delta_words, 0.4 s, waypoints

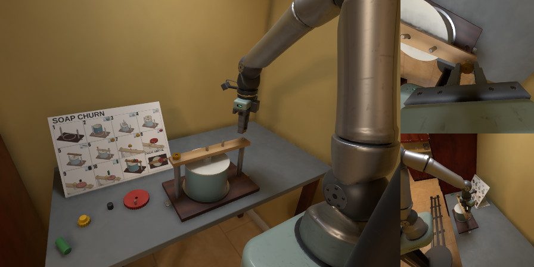R 162 365 727, 0 100 1, 54 -1 84, 27. Camera 1401, 1 47 88, 100 -1 0

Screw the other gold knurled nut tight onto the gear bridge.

R down 2 near 1 close 10
